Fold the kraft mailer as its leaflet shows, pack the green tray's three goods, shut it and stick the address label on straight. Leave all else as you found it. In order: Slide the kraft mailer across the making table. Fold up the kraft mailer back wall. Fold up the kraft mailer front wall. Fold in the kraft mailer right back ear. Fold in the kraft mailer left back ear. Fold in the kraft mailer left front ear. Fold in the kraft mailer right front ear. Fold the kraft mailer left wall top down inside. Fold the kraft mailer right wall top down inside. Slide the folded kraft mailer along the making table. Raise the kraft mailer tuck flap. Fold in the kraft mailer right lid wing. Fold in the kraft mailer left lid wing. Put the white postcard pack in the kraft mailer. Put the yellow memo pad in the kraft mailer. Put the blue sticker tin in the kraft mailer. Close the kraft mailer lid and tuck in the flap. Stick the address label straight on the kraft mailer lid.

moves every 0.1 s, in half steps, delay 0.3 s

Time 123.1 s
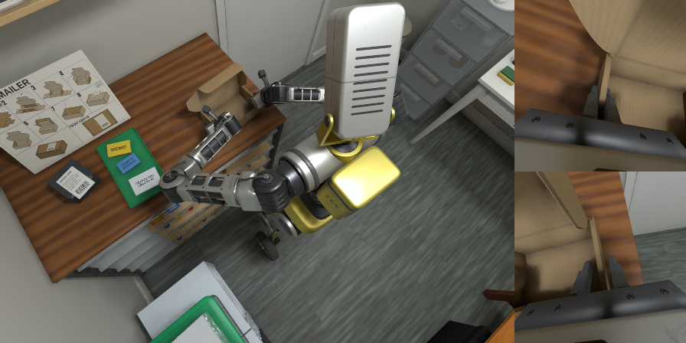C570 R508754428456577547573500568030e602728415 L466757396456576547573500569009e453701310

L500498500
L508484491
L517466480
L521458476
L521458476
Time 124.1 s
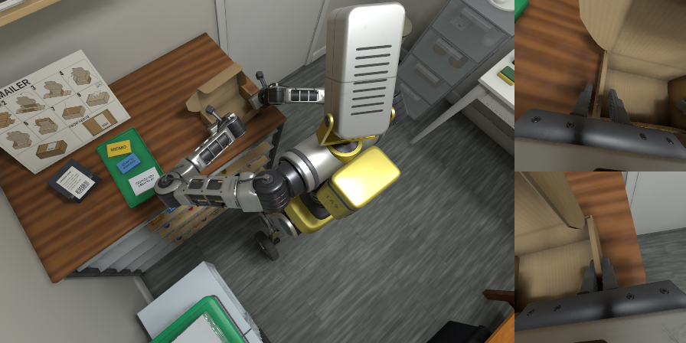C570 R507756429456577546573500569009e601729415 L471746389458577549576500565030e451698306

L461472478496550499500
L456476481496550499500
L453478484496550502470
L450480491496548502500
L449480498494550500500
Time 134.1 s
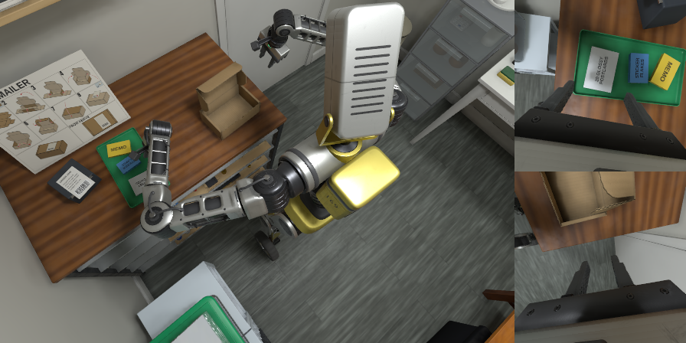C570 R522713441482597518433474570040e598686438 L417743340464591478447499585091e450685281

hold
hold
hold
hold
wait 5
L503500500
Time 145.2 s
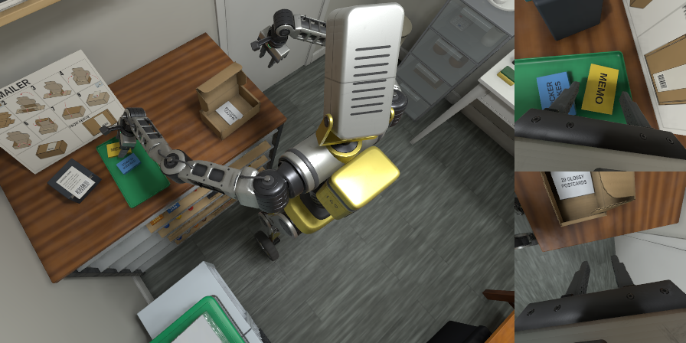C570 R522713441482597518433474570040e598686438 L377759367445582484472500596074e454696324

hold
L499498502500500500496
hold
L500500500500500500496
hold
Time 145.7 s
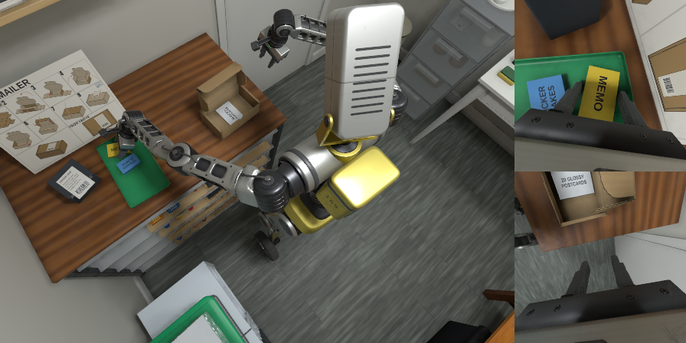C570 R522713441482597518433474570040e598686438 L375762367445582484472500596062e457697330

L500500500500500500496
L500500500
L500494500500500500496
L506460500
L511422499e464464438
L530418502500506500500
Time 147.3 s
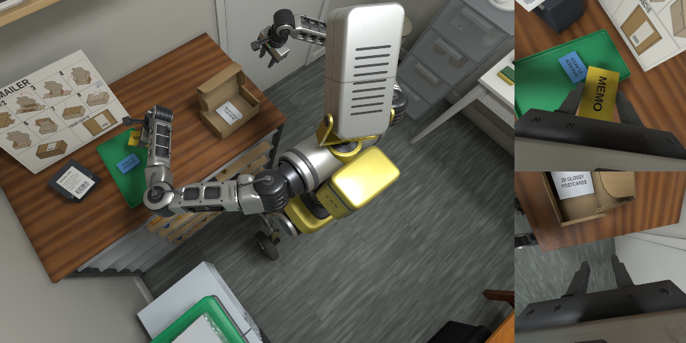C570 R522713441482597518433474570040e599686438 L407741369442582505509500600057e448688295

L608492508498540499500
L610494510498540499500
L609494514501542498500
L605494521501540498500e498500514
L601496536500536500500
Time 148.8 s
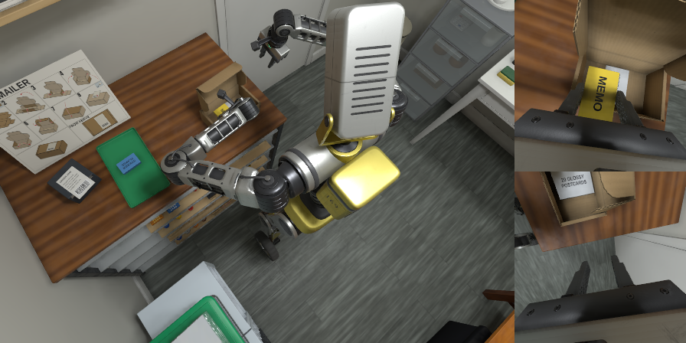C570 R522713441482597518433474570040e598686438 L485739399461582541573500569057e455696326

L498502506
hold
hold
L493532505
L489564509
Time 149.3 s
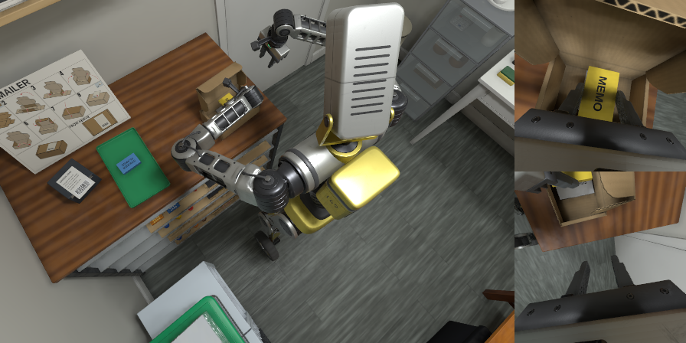C570 R522713441482597518433474570040e598686438 L487741411461582543573499568057e460698335

L494578508
L499572502e511526496
L501552498
L500530500500500500518
L500514500
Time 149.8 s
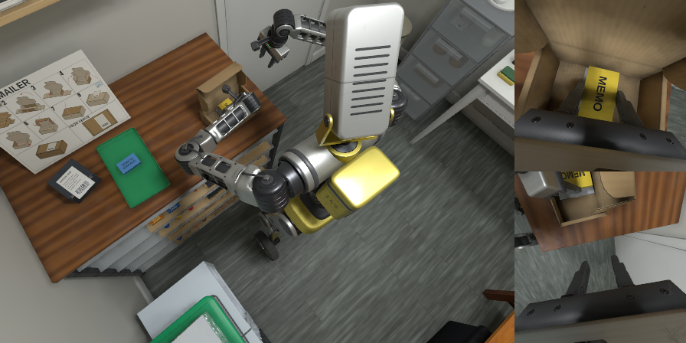C570 R522713441482597518433474570040e598686438 L486754413461582542573499568057e462703334

hold
hold
L501494496
L509458487
L515418476
L505406457e473460482
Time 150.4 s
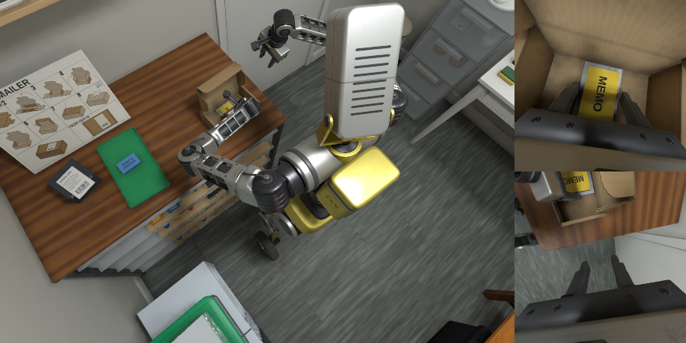C570 R522713441482597518433474570040e598686438 L486760413461582542573499568075e463706333

L488416440e463456463
L463440426498500499500
L444466418497500497521
L434480414495500496500
L430488416495502496500
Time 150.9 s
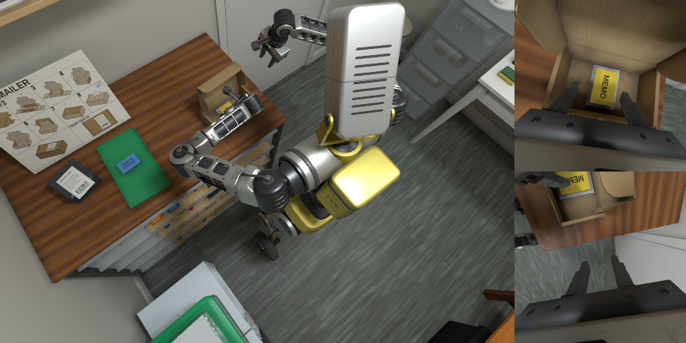C570 R522713441482597518433474570040e599686438 L487742404461582543573499568075e457698329

L421492423494500498500
L416494429494500498500e491458384
L410496439495500496500
L404498447495500496500
L400502454495500496500
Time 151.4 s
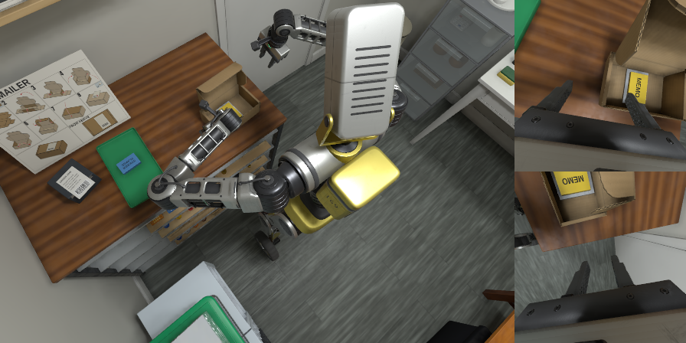C570 R522713441482597518433474570040e599686438 L469736382464584540574499568096e449691300

L397502457495500496500
L398502460495500496500
L399502458495500496500
L399502458495500496500
L398502460495500496500
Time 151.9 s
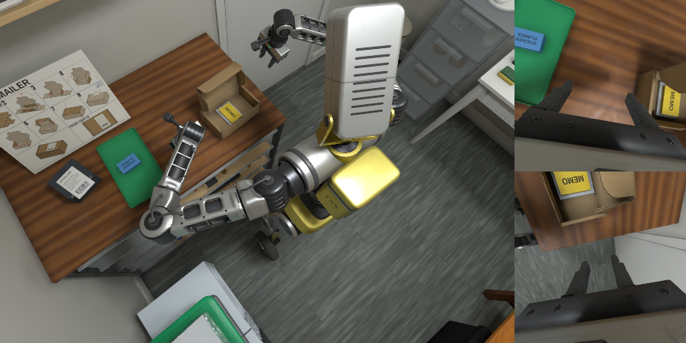C570 R522713441482597518433474570040e599686438 L443736367467587537574500567096e451682276

L399508458495502496500
L401516455
L406526454497500500500
L412534452497500500500
L432534460498500499500
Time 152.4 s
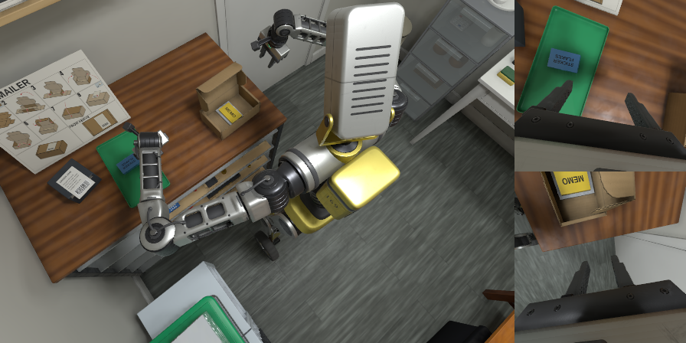C570 R522713441482597518433474570040e599686438 L415737356471590533574499567096e453679270

L455528470
L477514483
hold
hold
hold
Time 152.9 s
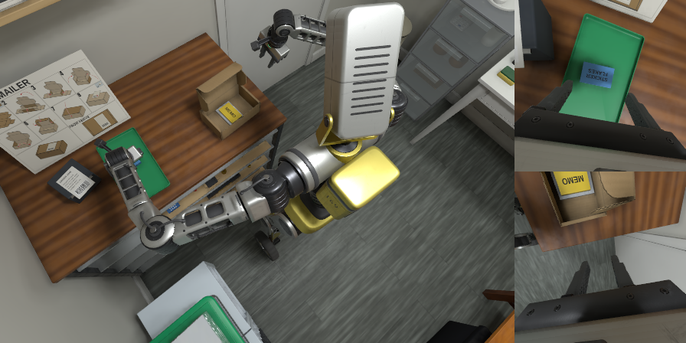C570 R522713441482597518433474570040e599686438 L394745345473591532575499567096e452681271

hold
hold
hold
L490528512e492506522
L481556523e488516539
L477566530
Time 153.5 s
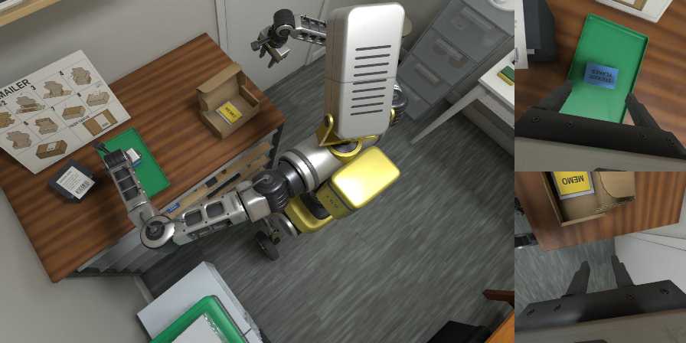C570 R522713441482597518433474570040e598686438 L393745344472591532574499567096e453681271

L478562526
L484548518
L490530512
L495514506
hold
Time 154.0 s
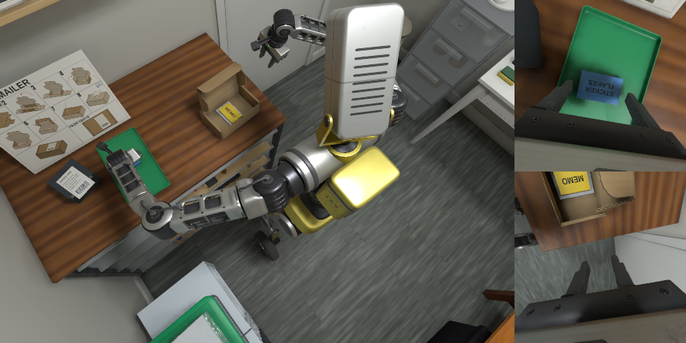C570 R522713441482597518433474570040e598686438 L388759350473591532575499567096e450686281

hold
L500500500500500500496
hold
L500500500500500500496
hold
L500500500500500500496
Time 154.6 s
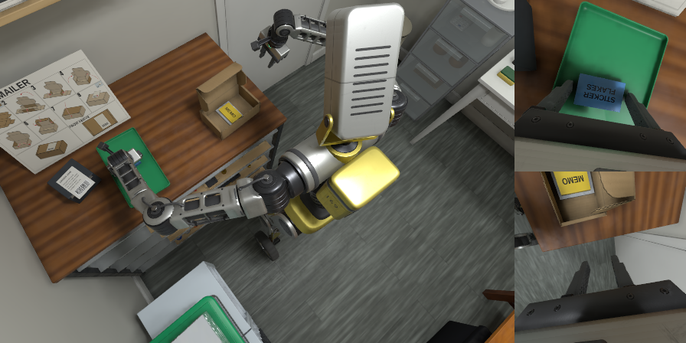C570 R522713441482597518433474570040e598686438 L387762351472591532575499567092e450689285

hold
L500500500500500500496
hold
L500500500500500500496
hold
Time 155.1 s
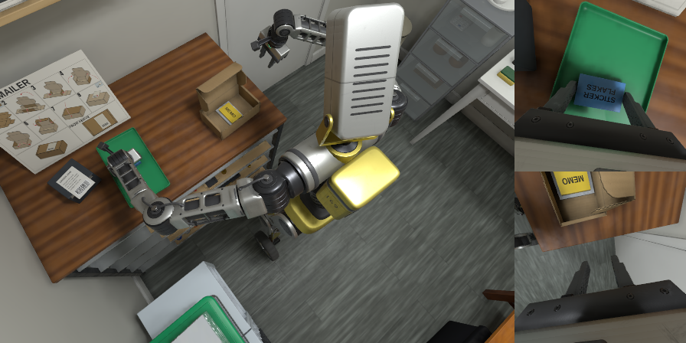C570 R522713441482597518433474570040e598686438 L387762352472591532575499567084e450689285

L500492500500500500496
L504454501
L513416506
L538410514
L563428522
L583456529
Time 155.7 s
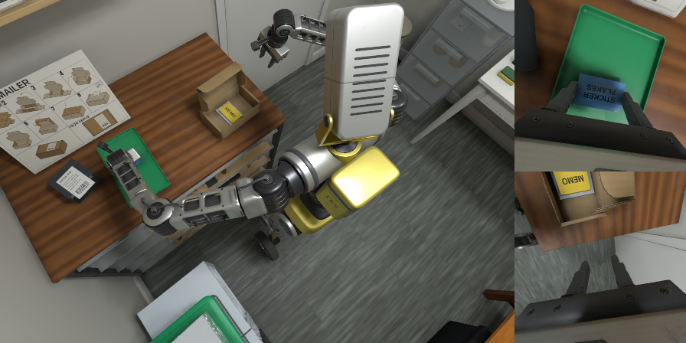C570 R522713441482597518433474570040e598686438 L388756352472591532574499567079e450685281

L596476535
L601488536
L602492534
L602492534500498500500
L601492536e494498516
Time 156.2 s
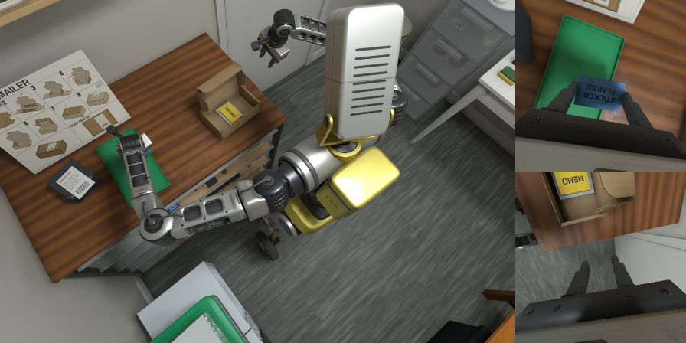C570 R522713441482597518433474570040e598686438 L406742358472591532574500567079e451681276

L602492537
L601490539
L599492538
L598494542
L595496549
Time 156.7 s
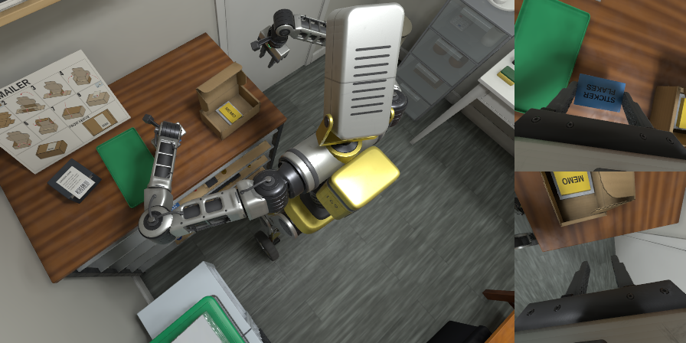C570 R522713441482597518433474570040e598686438 L436739368471590532574500568079e450682280

L591496557
L586500563e499516597
L582502567
L580502573
L578504575
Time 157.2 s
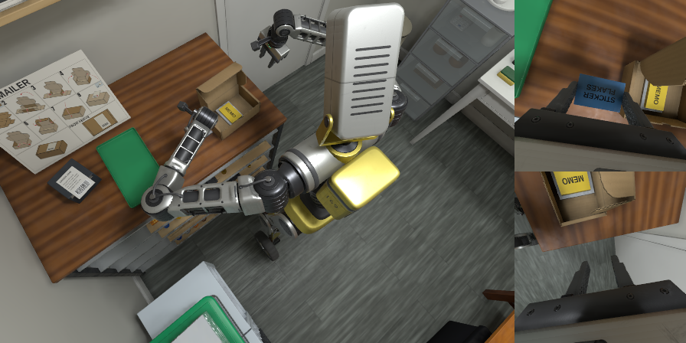C570 R522713441482597518433474570040e598686438 L460738380471591531574500568079e448687296

L570508578
L560512580501500498500e540508598
L544514569
L524512552
L508508528
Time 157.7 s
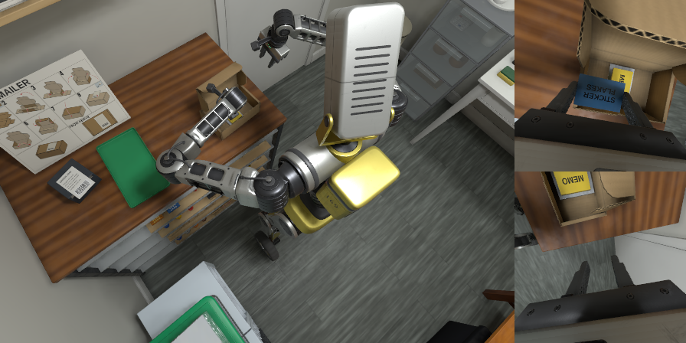C570 R522713441482597518433474570040e598686438 L481739400471591531574500568079e453692325

hold
L500500500
hold
L499504502
L495526506
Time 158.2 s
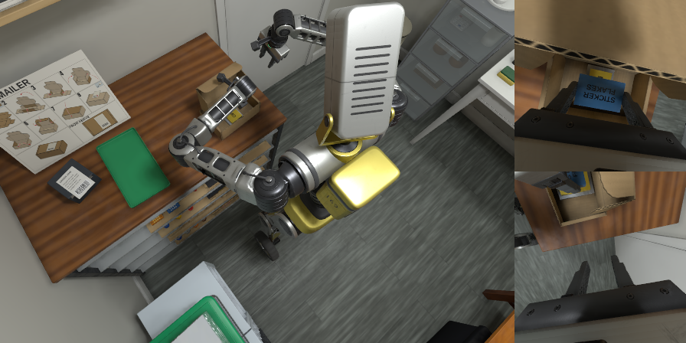C570 R522713441482597518433474570040e598686438 L487741411472591532574499568079e459693336

L492552509
L495564506
L499562502
L498548499
L498530499500498500518
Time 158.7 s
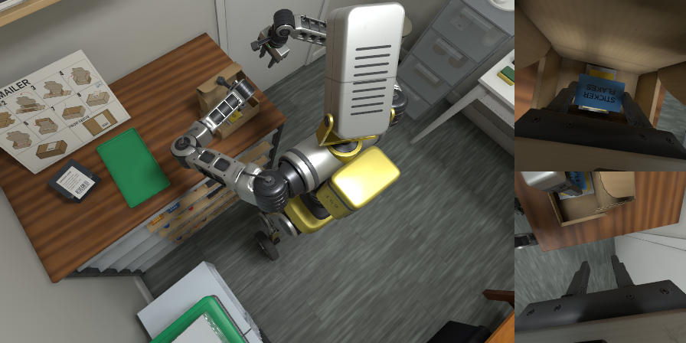C570 R522713441482597518433474570040e599686438 L486749412472591531574499568079e460696336

L500512500
hold
L500500500
L501496498
L506474492
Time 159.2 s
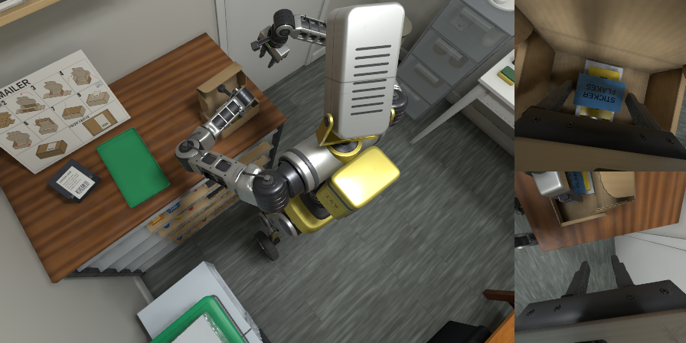C570 R522713441482597518433474570040e599686438 L486758412472591531573499568097e462701335

L513450485e489474501
L514440480
L511442475
L502446467
L493454459501502496500
L482466453509506477500
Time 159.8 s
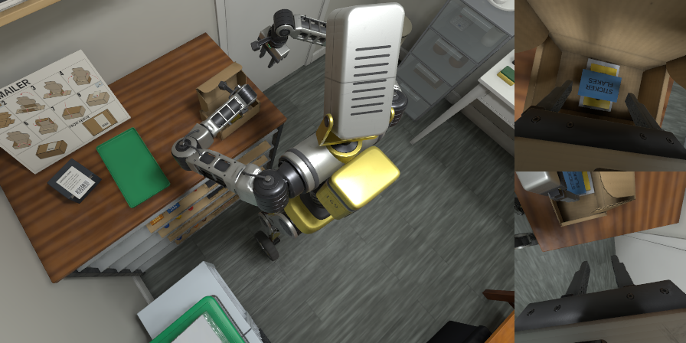C570 R522713441482597518433474570040e599686438 L488749410472591532573499568097e460697335

L473478448518510457496
L466488445522512450500
L465492446523512449496
L465494449523512449496
R493498502498500499515 L462496449523512449496
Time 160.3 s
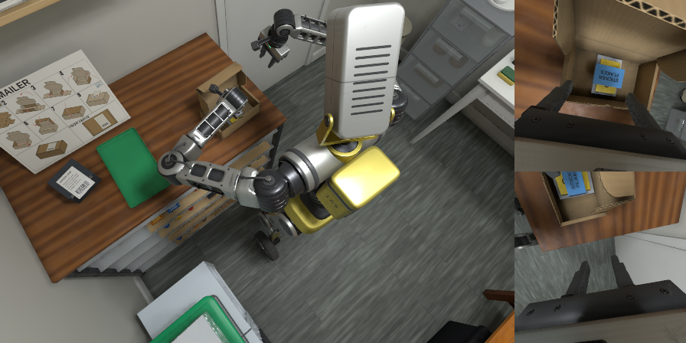C570 R522713442482597518433474570040e599686438 L485738398488591539574482564095e452693317

R459486502497500497500e460464497 L454504461523512449496
R421472501495500493500e419450487 L452514480523510449496
R402466498495502493500e397452473 L460526510523512449496
R398472490494502495500 L471532533523512449496
R404480474494500495500 L486526538521510457496
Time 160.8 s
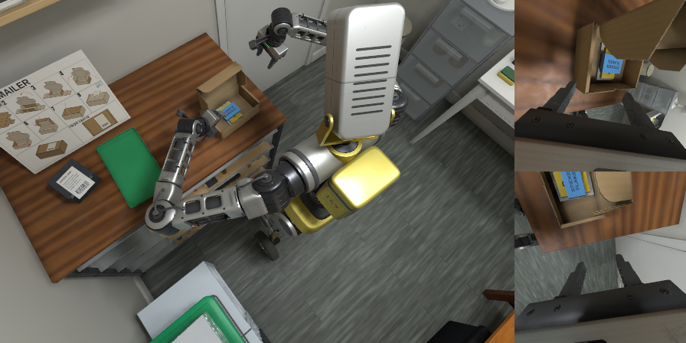C570 R518712442483597517433476570055e595683438 L475737385535576555561437548085e451691282

R409490456494500495500 L494518529515506470496
R416500441495500493500 L497508516507502485496
R424506435495500493500 L500502506503500497496
R439508442495500496500 L502500501502500501496
R457506458497500497500 L500500500500500500496
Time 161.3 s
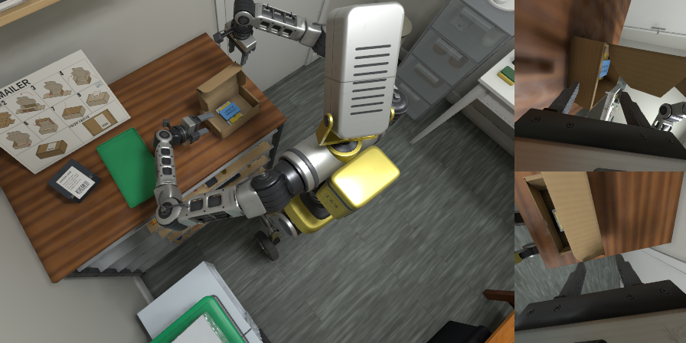C570 R492705436489599511432485572055e567673427 L468744391565543562532410529075e454704290

R477502481 L500500500500500500496
R492500494 L500500500500500500496
L500500500500500500496
L500500500500500500496
L500500500500500500496
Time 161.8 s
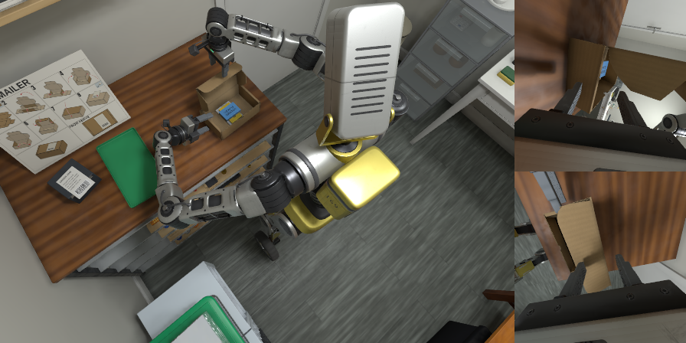C570 R478707424494600507432490572055e551669411 L468744391566541563530409528065e454705291

L500500500500500500496
L500500500500500500496
L500500500500500500496
L500500500500500500496
L500500500500500500496
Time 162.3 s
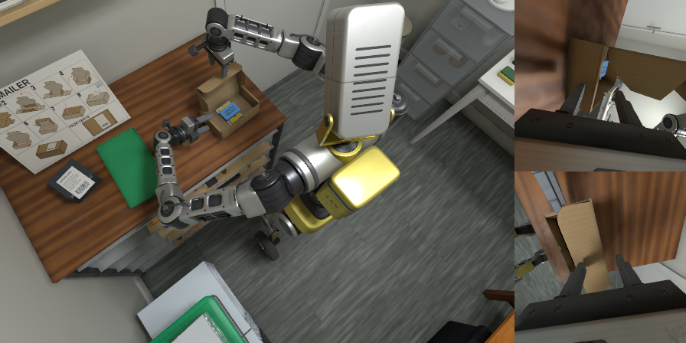C570 R478707424493599507432490572055e551669411 L468744391566541563530409528055e454705291

L500500500500500500496
L500500500500500500496
L500500500500500500496
L500500500500500500496
L500500500500500500496
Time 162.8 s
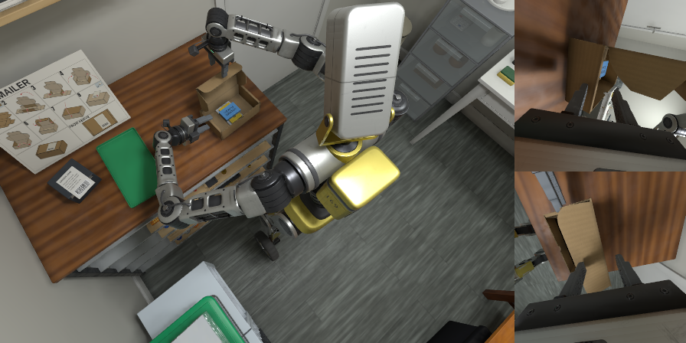C570 R478707424493600507432490572055e551669411 L467744391566541563530409528045e454705291

L500500500500500500496
L500500500500500500496
L500504500500500500495
L501524498
R500504500 L501540498
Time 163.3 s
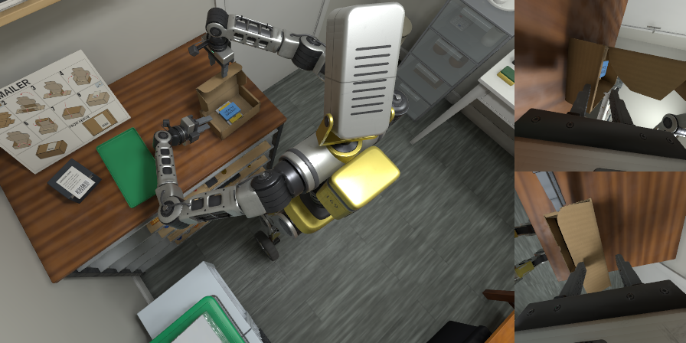C570 R478707424493600507432490572055e551669411 L467744391566541563530409528033e454705291

R500518500 L501538498e502508507
R501532498 L503526500e500504506
R503538497 L500514500499498502500
R501540498
R499542502 L498514499496500502500
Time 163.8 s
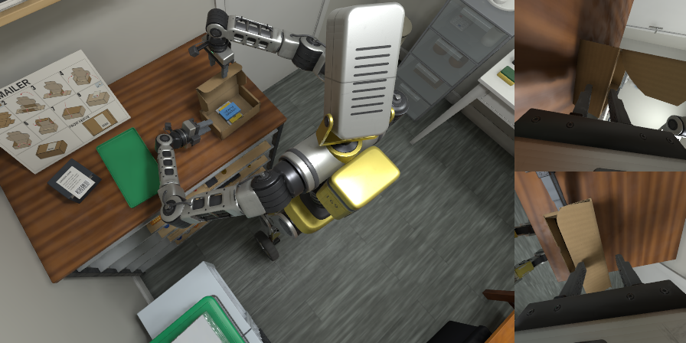C570 R478708423493600507432490572055e551670411 L468751391567541563530409528031e455707292

R500538500500500500491
R503524497
R506510492503500503490
R510506488506500508500e529512530
R517510483512498513500
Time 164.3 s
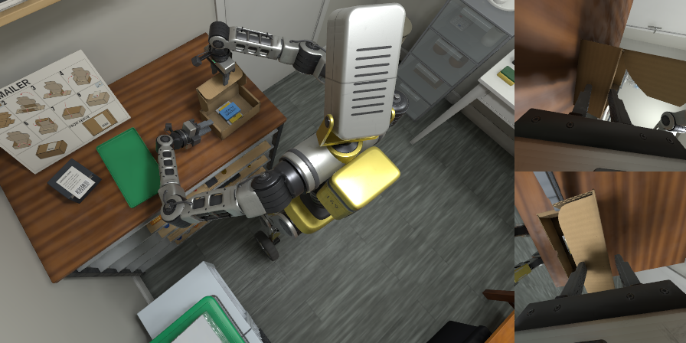C570 R478718423493600507432490572046e553677413 L468751391567540563530408527031e455707292

R525518474520500517500
R530526468524500521500
R530532468525500524500
R530536471525500524500
R529542472526500525500
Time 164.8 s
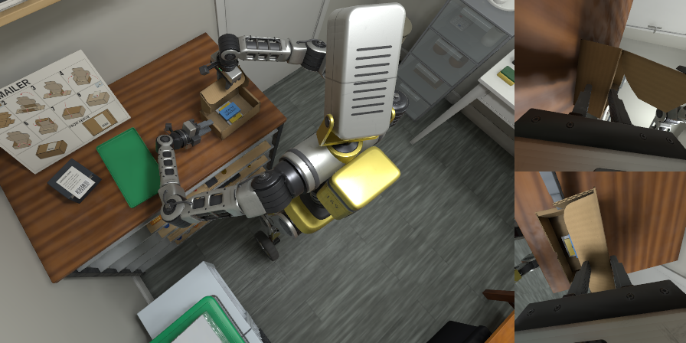C570 R483720418484597517433476571036e561681421 L468751391567540563529408527031e455707292

R525544474526500525500
R520544480528500526500
R516540485529500527500
R513540488531500529500
R511538491528500526500
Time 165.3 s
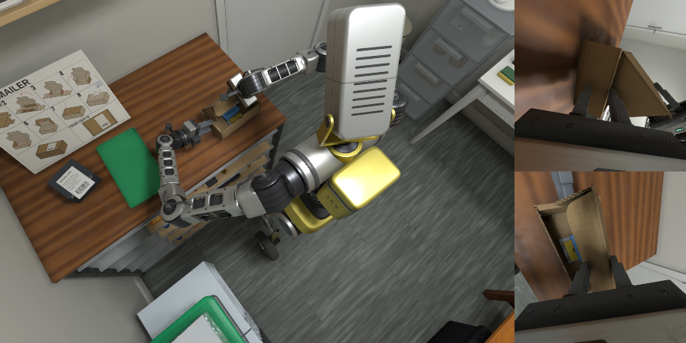C570 R491730409460582542444442559036e573692427 L468751391567540563530408527031e455707292

R508534491518500516500
R506530492505500504500
R508522494483500483500
R507512495465500465500e499482507
R507506495455500457500
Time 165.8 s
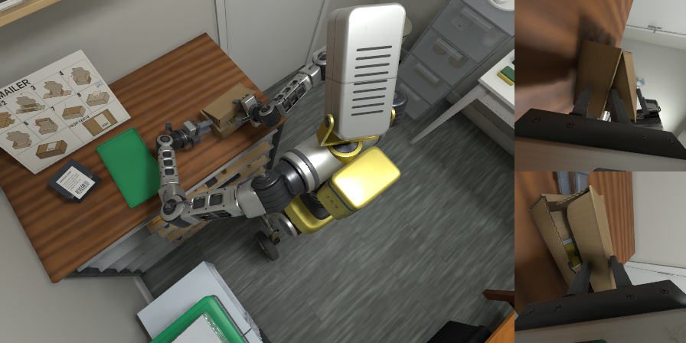C570 R494739406445560558458420544036e574699426 L468751391567540563530408527031e455707292

R507506495454500455500
R505510494454500455500
R505512494456500460500
R505518494465500467500
R504524495474500475500
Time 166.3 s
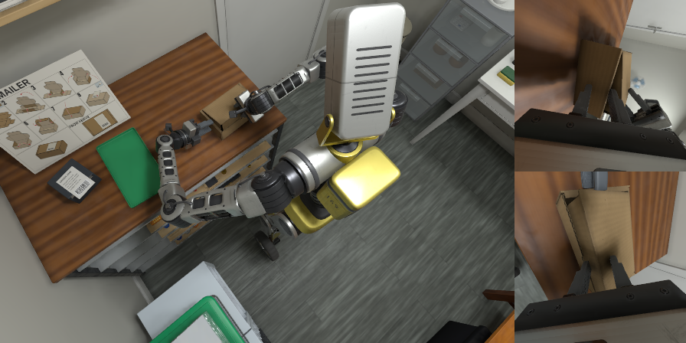C570 R497742403470590531438457565036e573696426 L468751391567540563530408527031e455707292

R503524497485500484500
R500522500491500492500 L498506499
R500514500 L498478499
R499496502 L498456499
R499452502 L499460502
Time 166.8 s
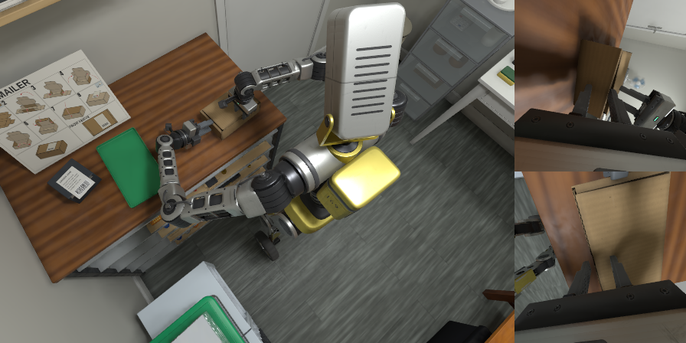C570 R498746402493599507432490572036e569697423 L468751391567540563529408527031e455707292

R500424500
R500446500
R500482500
hold
hold
